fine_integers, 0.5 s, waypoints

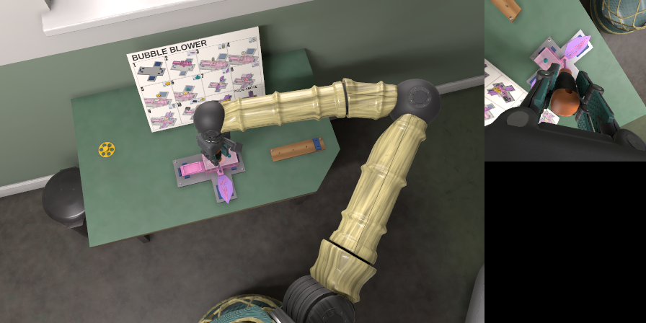R 575 -300 951, 0 0 -100, -14 99 0, 30. Base. Camera 155 -78 2141, 28 -21 -94, -61 -79 0
57478,-30040,95124,-2274,31328,8,3045,0,0,0

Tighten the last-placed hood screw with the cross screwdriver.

57521,-30331,94473,6665,30704,-27,2029,-2,-1,-3
